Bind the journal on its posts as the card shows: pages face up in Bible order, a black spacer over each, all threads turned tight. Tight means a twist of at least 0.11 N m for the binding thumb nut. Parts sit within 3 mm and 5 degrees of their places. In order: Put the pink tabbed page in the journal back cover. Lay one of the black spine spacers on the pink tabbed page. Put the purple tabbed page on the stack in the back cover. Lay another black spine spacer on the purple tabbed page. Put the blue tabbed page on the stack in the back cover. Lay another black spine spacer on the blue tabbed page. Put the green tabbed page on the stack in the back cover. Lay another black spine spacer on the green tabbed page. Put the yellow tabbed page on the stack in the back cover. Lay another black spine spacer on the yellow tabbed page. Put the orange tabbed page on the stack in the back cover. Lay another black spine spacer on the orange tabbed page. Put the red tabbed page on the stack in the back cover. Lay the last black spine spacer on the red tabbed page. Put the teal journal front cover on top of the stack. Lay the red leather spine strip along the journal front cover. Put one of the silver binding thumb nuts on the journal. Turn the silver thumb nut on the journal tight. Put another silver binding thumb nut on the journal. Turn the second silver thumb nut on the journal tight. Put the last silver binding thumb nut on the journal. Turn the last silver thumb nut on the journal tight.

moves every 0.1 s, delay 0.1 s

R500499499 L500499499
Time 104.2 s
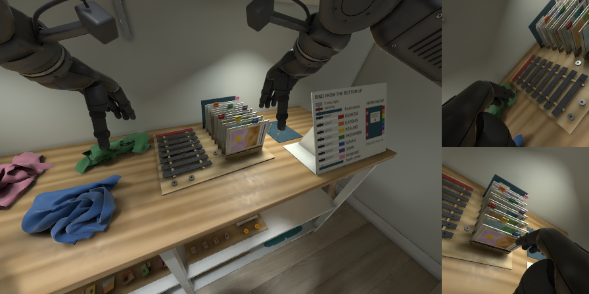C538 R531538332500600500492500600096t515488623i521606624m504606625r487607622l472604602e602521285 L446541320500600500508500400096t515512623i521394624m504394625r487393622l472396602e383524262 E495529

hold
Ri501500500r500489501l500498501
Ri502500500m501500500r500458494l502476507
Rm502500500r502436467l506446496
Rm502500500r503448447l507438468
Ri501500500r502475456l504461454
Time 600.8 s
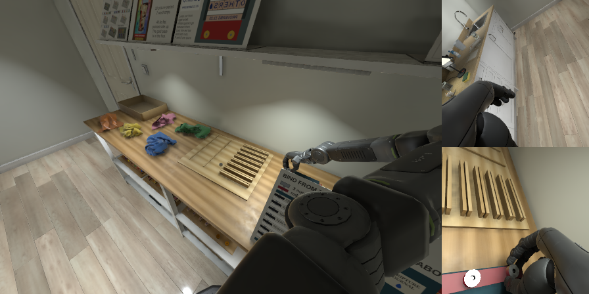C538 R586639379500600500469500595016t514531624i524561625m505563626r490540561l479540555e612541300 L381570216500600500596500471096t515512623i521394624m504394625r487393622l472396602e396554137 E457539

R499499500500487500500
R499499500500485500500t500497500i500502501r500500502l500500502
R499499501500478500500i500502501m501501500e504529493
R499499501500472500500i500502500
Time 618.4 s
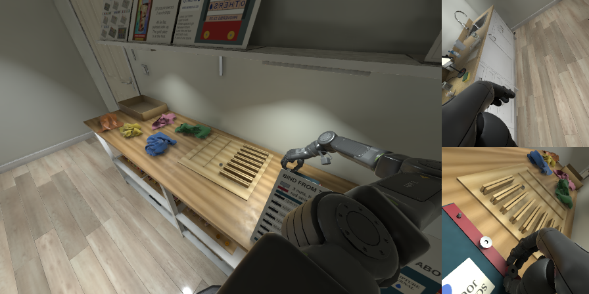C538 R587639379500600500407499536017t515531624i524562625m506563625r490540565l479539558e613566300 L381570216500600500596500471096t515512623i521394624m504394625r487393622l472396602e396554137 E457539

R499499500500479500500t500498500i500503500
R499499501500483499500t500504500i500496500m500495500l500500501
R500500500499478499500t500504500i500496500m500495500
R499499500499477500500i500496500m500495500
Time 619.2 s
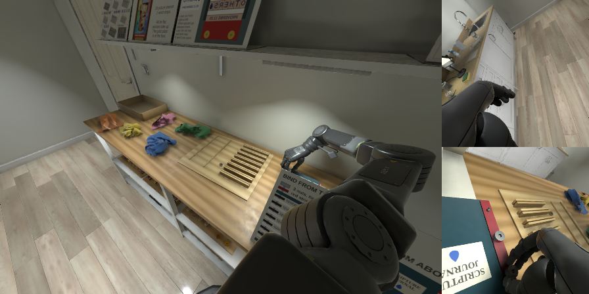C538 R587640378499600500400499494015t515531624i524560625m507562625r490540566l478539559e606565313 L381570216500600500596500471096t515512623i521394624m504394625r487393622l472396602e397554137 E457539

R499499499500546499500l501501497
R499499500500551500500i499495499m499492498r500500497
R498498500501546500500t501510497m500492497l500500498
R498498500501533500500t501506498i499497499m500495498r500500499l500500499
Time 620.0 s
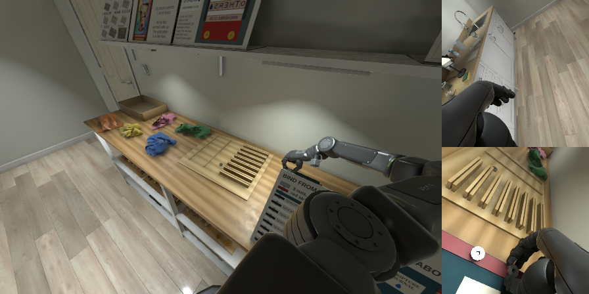C538 R587640378500600500423500564016t515532624i524561625m506564625r491540563l479540557e615563295 L381570216500600500596500471096t515512623i521394624m504394625r487393622l472396602e397554138 E457539

R500499501500467500500t500498500i500503500m500502500
R499499501500468500500t500498500
R499499500499468500500
R499499500499469500500t500503501i500497501m500495500r499500503l500499503
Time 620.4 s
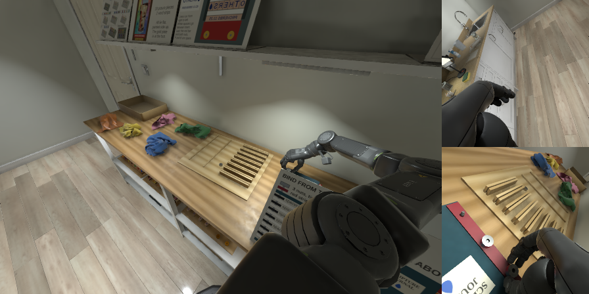C538 R587640378500600501405500530020t515530624i524564625m506566625r491540563l479540557e612566301 L381570216500600500596500471096t515512623i521394624m504394625r487393622l472396602e396554137 E457539

R499499501500468500500m500495500
R499499501500473500500t500504500i500496500m500495500
R499499500500485500500t500502499i500499499m500499499
R499499500500501499500t500507498i500498499m500498499r500500499l500500499
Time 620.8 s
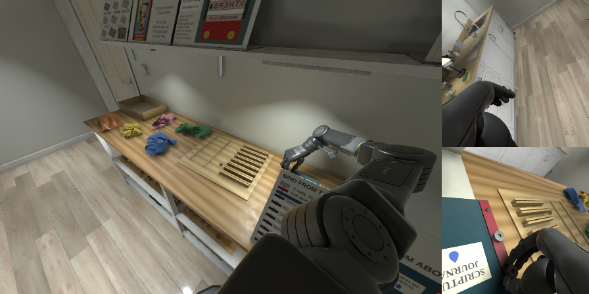C538 R587639378499600500400499491015t515532625i524561626m506562626r490540566l479539560e607566313 L381570216500600500596500471096t515512623i521394624m504394625r487393622l472396602e397554137 E457539

R499499500500517499500t500511497i499496499m500496498r500500497l501500497
R499499499500532500500t500513496i499495499m500495498
R498499499500546500500i499495498m500493497r500500497l501501497
R498499500500551500500i499495498r500500497l501501497
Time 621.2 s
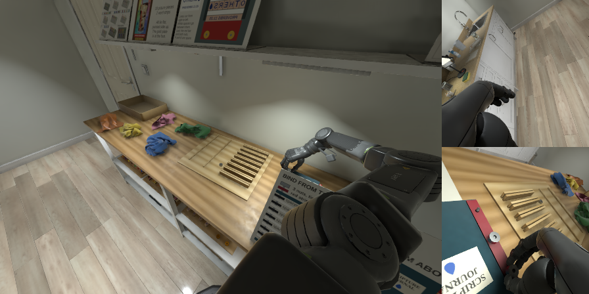C538 R587640378500600500402500519013t514534624i524560625m506563625r490540563l479539557e609566307 L381570216500600500596500471096t515512623i521394624m504394625r487393622l472396602e397554137 E457539

R498498500500546500500
R498498501501533500500t501507498i500497499m500495498r500500499l500500499
R498499501501519500500t500501500i500499500m500499500r500500501l500500501
R499499501501503500500t500499500i500501500m500501500r500500502
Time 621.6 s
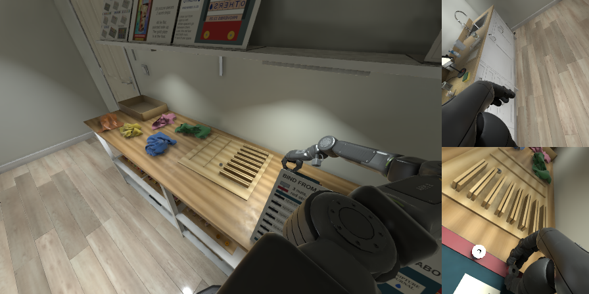C538 R587640378500600500427500568013t514533624i524559625m507563625r490540561l479540555e615562295 L381570216500600500596500471096t515512623i521394624m504394625r487393622l472396602e396554138 E457539

R499499500500485500500t500499500i500502500m500502500
R499499500500472500500t500498500i500503500m500502500
R499499501500467500500t500498500i500503500m500503500
R499499501500468500500t500497500i500503500
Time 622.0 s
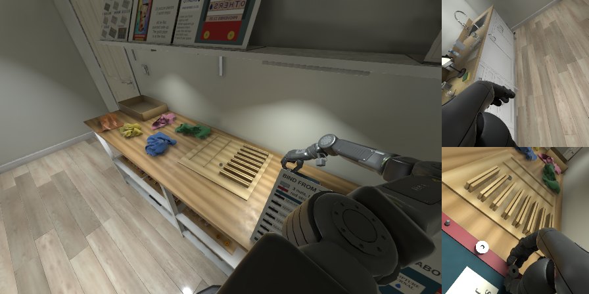C538 R587640379500600501411500545019t514530624i524563625m507565625r490540563l479540556e613566299 L381570216500600500596500471096t515512623i521394624m504394625r487393622l472396602e396554138 E457539

R499499501499469500500
R499499500499469500500t501505500i500497501m500495500r500500504l500499504
R499499500500468500500t501505500i500497501
R500499500500472499500t501505500i500496500m500494500
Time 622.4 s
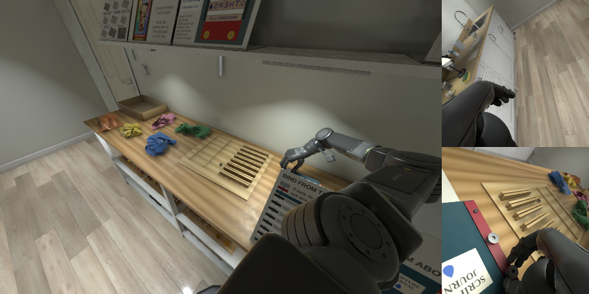C538 R587640378499600500400499508018t514531624i524563626m507565626r490540565l479539558e609566307 L381570216500600500596500471096t515512623i521394624m504394625r487393622l472396602e396554137 E457539

Rt500501499i500499499m500499499
R499499500500501500500t500506498i499497499m499497498r500501499l500500499
R499499500500517500500t500511497i499495499m499495498r500500497l501500497
R499499500500531500500t500513497i499494499m499494498
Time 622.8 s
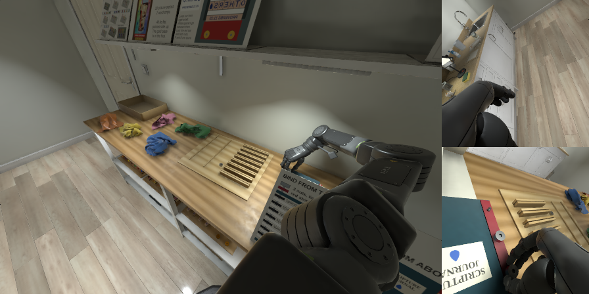C538 R587640378500600500400500499014t515533624i523560625m506563625r490540565l479539559e608566311 L381570216500600500596500471096t515512623i521394624m504394625r487393622l472396602e397554137 E457539

R498499500500546499500t500508498i500497499m500496498r500500497l501501497
R498499500500552500500m500495498r500500497l501501497
R498498500501546500500t500508497i499497499r500500497
R498498501501533500500t501505499i499498500m500496499r500500499l500500499
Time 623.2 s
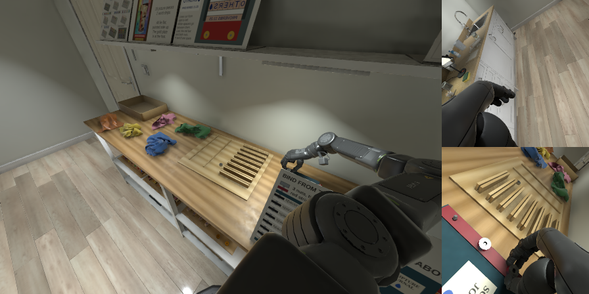C538 R587640378500600500415500553013t514534624i524560625m506563625r490540562l479540555e613565299 L381570216500600500596500471096t515512623i521394624m504394625r487393622l472396602e396554138 E457539

R498499501501518500500t500501500i500499500m500499500r500500501l500499501
R499499501500502500500t500499500i500501500m500501500r500500502
R499499500500484500500t501499500i500502500
R499499500500472500500t501498500i500503500m500502500l500500501
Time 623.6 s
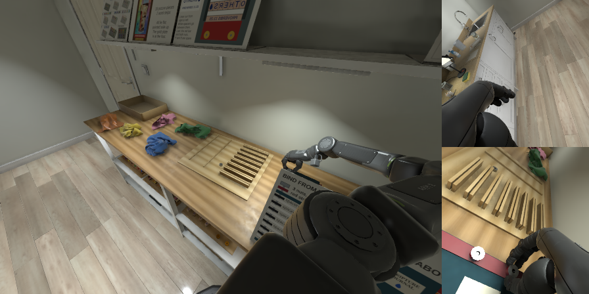C538 R587640378500600500423500564016t514532624i524561625m506564626r490540563l479539556e615563295 L381570217500600500596500471096t515512623i521394624m504394625r487393622l472396602e396554138 E457539

R500499501500468500500t500498500i500503500m500503500
R499500501500468500500t500497500i500504500
R499500500499469500500t500497500i500504500m500501500r500500501l500500501
R499499500499469500500t500505500i500495500m500494500r500500503l500500503
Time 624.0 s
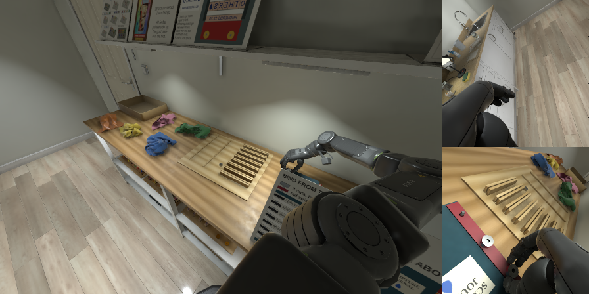C538 R587640378500600501405500530022t515529624i524564625m506567626r490540563l479539557e612566301 L381570216500600500596500471096t515512623i521394624m504394625r487393622l472396602e396554137 E457539

R499498501500468500500i500495500
R499498501500473500500i500495500m500494500
R499499500500485500500t500502499i500499500m500498499
R499499500500501499500t500507498i499498499m500497498r500501499l500500499
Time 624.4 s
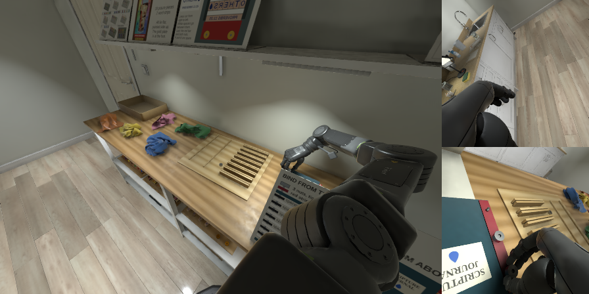C538 R587639378499600500400499491015t515532625i524561626m506562626r490540566l479539559e607565313 L381570216500600500596500471096t515512623i521394624m504394625r487393622l472396602e397554137 E457539

R499499499500517499500t500509497i499497499m500496498r500500497l501500497
R499499499500531500500m500496498
R498499499500546500500t500509497i500496499m500495498r500500497l501501497
R498499500500551500500t501510497m500493497r500500497l501501498
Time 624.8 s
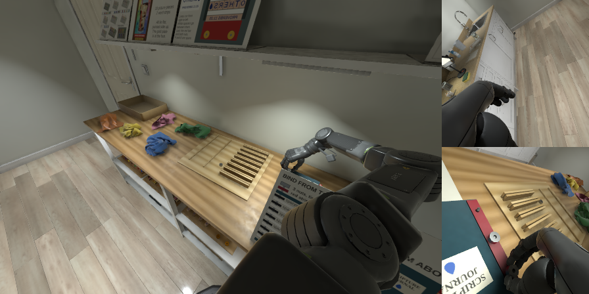C538 R587640378500600500402500519013t514533624i523560625m506563626r491540563l479539557e609566307 L381570216500600500596500471096t515512623i521394624m504394625r487393622l472396602e397554137 E457539

R498498500500546500500t502511497i499495499l500500498
R498498500501533500500t503512497m499492497r500500497l500500498
R498498500501517500500i499495498l500500498
Rt503510497i499496498m499493497r499500497l500501498
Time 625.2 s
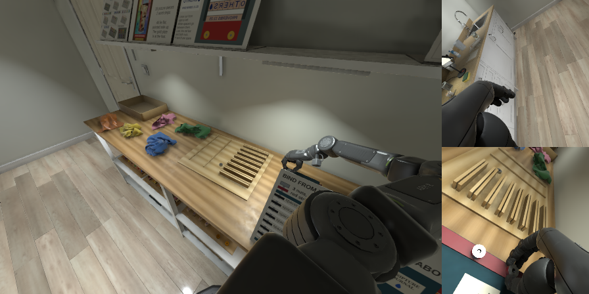C538 R587640378500600500428500569012t514534624i524559625m506563626r491540559l479540554e615561294 L381570216500600500596500471096t515512623i521394624m504394625r487393622l472396602e396554137 E457539

R498499501500501500500t502508498i499497499m500494498r499501498l500501498
hold
Rt502507498m500495498r500501499
R499498500500501500500t501503499i500499499m500498499
R499499500t500500499i500500499m500501500r500499501l500500501
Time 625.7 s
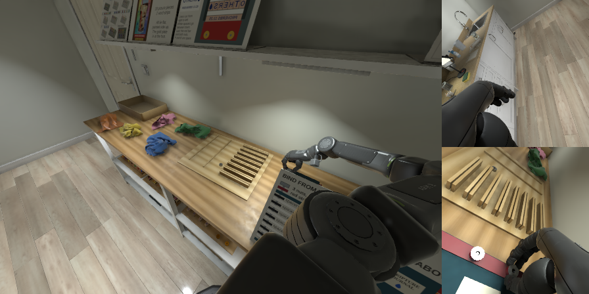C538 R587640378500600500428500570013t514533624i523560625m506562625r490541558l479541552e615561294 L381570216500600500596500471096t515512623i521394624m504394625r487393622l472396602e396554137 E457539

R499499500500491500500t500499500i500501500r500499501
R499499500500477500500t500499500i500502500m500502500
R500499500500469500500t500498500i500503500m500502500
R500499500500468500500t500496500i500504500m500504500
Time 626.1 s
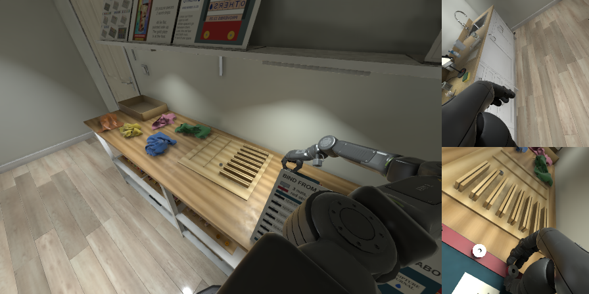C538 R587640379500600500420500559016t514531624i523561625m506564626r490540558l478541553e614564296 L381570216500600500596500471096t515512623i521394624m504394625r487393622l472396602e396554138 E457539

R499499501500469500500i500504500m500503500r500500501l500499501
R499499501500469500500t501502500i500500501m500497499r500500508l501498507
R499499501500468499500t501506500i500496500m500494499
R499499501500469499500
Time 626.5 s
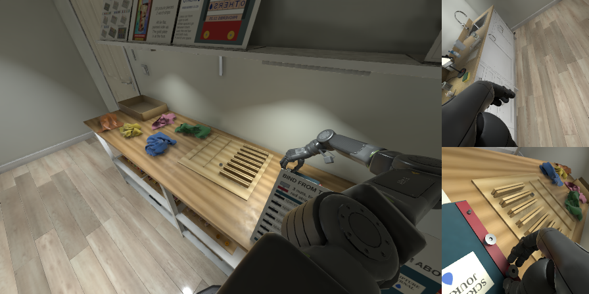C538 R587640378499600501402499519023t514528624i524565625m506567626r490540560l478540555e610566305 L381570216500600500596500471096t515512623i521394624m504394625r487393622l472396602e396554137 E457539

R499499500499479500500t500504500i500495500m500496500
R499499500499492500500t500502499i500499500m500499500
R499499500500509500500t500507498i500498499m500498499r500501498l500501498
R499499499500524499500t500509497i499497498m500497498r500500497l501500497
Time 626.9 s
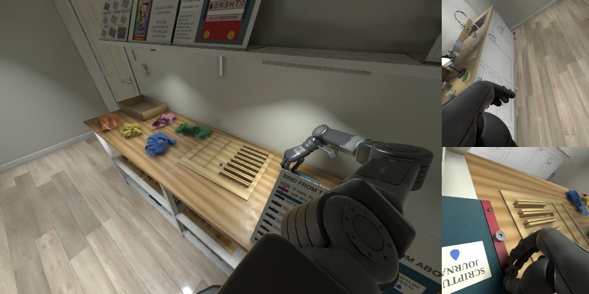C538 R587640378499600500401499490015t515532625i524560626m506562625r490540566l479539560e606565314 L381570216500600500596500471096t515512623i521394624m504394625r487393622l472396602e397554137 E457539

R499499499500540499500
R498499499500551500500t501509497i499496499m500495498r500500497l501500497
R498498500501550500500t502510497r500500497
R498498500501541500500t502508498
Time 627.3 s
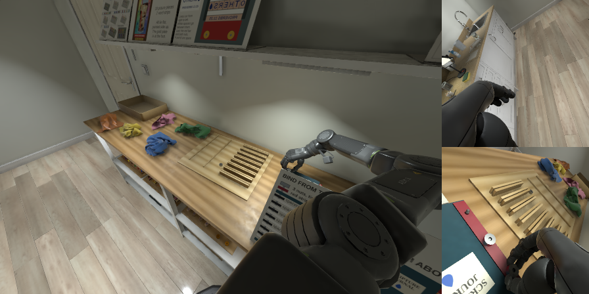C538 R587640378500600500407501537013t514534624i523560625m506563625r490540563l479539557e612566301 L381570216500600500596500471096t515512623i521394624m504394625r487393622l472396602e396554137 E457539

R498498501501526500500t501503499i500498499m500498499r500500501l500500501
R498499501t500499500i500500499m500501500
R499499501500493500500t500499500i500502500r500500502
R499499500500477500500t500499500i500503500m500502500
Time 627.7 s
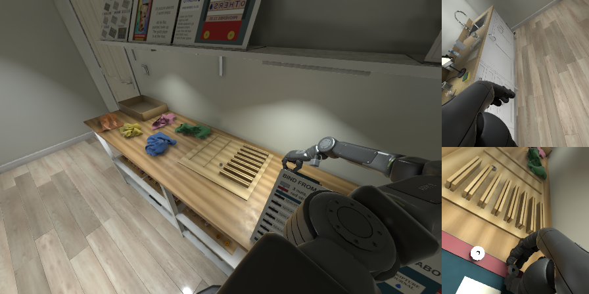C538 R587640378500600500429500570014t514533624i524560625m506563625r490540562l479539556e615561294 L381570216500600500596500471096t515512623i521394624m504394625r487393622l472396602e396554138 E457539

R499499500500469500500t500498500i500503500m500502500
R499499500500468500500t500497500m500503500
R499499501499468500500
R499499501499468500500t501501500i500501501m500499500r500500503l500500503
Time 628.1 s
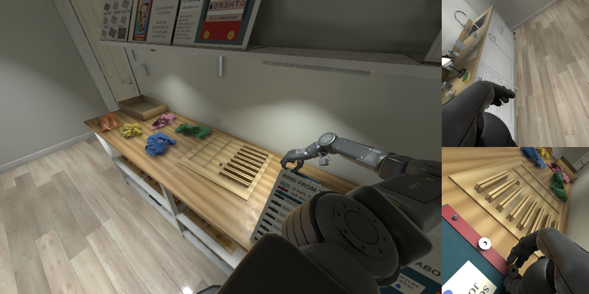C538 R587640378500600501409500541019t514531624i524564625m506566625r490540563l479539557e613566300 L381570216500600500596500471096t515512623i521394624m504394625r487393622l472396602e396554137 E457539

R499499501500468500500t501504500i500497501m500495500
R499499500500469500500
R499499500500479500500t500504500i500495500m500495500
R499499500500493499500t500499500i500499500m500499500
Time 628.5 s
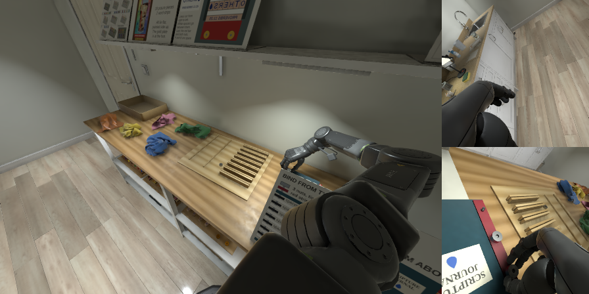C538 R587640378499600500400499497016t515532624i524562626m506563625r490540566l479539559e607566312 L381570216500600500596500471096t515512623i521394624m504394625r487393622l472396602e396554137 E457539

R499499500500510499500t500504499i499498499m500498499r500500499l500500499
R499499499500524500500t501509497i499497498m500497498r500500497l500500497
R499499499500539500500
R498499500500550500500i500496499r500500497
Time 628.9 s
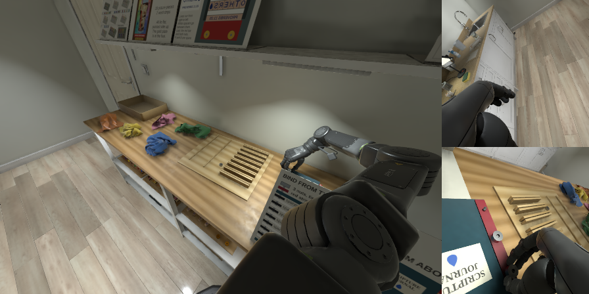C538 R587640378500600500400500505014t514532624i523560625m506562625r490540565l479539558e609566309 L381570216500600500596500471096t515512623i521394624m504394625r487393622l472396602e397554137 E457539

R498498500500549500500t502508498i499496499m500495498r500500497l501501498
R498498500501541500500i499496499m500495498l501500498
R498498500501526500500t501503499i499498499m500498499r499500500l500500499
Rt500499500i500501500m500501500r500500502l500499501
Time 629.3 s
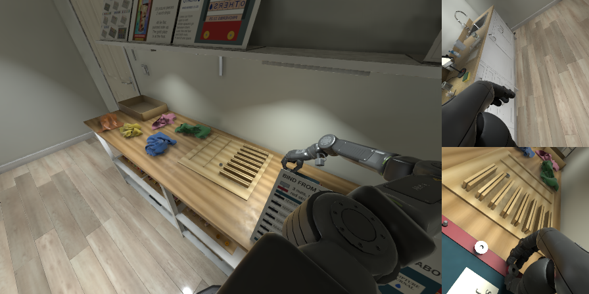C538 R587640378500600500425500566013t514534624i524561625m506563625r490540561l479540555e615562294 L381570216500600500596500471096t515512623i521394624m504394625r487393622l472396602e396554138 E457539

R499499501500493500500t500499500
R499499501500477500500t500498500i500502500m500502500l500500501
R499499501500469500500t500498500i500502500m500502500
R499499500500468500500t500498500i500502500m500502500
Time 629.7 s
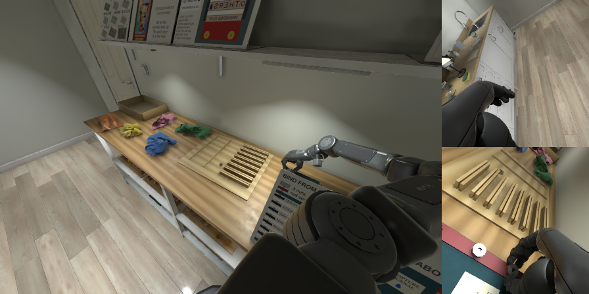C538 R587640379500600500420500560017t514532624i524562625m506564625r491540563l479539556e614564296 L381570216500600500596500471096t515512623i521394624m504394625r487393622l472396602e396554138 E457539

R499499500500469500500t500498500i500502500l500500501
R499499500499469500500t501500500i500499500m500499500r500500503l500500503
R499499501499469500500t501504500i500496500m500495500
R499499501500469500500t501503500
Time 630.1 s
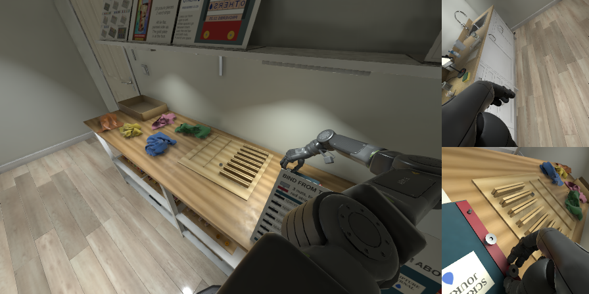C538 R587640378500600500401500514020t515530624i524564625m506566625r491540565l478539558e609566309 L381570216500600500596500471096t515512623i521394624m504394625r487393622l472396602e396554137 E457539

R499499501500478500500t500503500i500496500m500495500
R499499500500492499500t500501500i499500500m500499500
R499499500500510499500t500505498i499498499m500498498r500501499l500500499
R499499499500524500500t501510497i499496499m500497498r500500497l501500497
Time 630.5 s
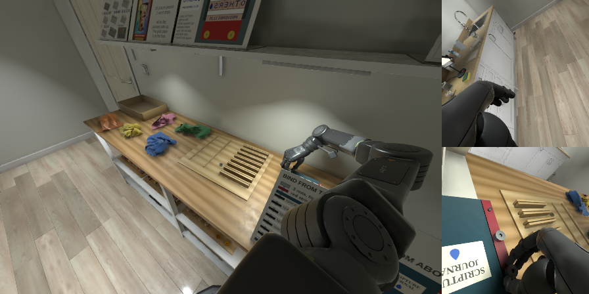C538 R587640378500600500401500490015t515531624i524561625m506562626r491540566l478539559e606565314 L381570216500600500596500471096t515512623i521394624m504394625r487393622l472396602e397554137 E457539

R498499499500539500500t501508498i500497499
R498499499500551500500i500497499r500500497
R498498500500549500500t502508498i499497499m500496499r500500497l501500498e517494458
R498498500501540500500t501507498i499497499l500500498
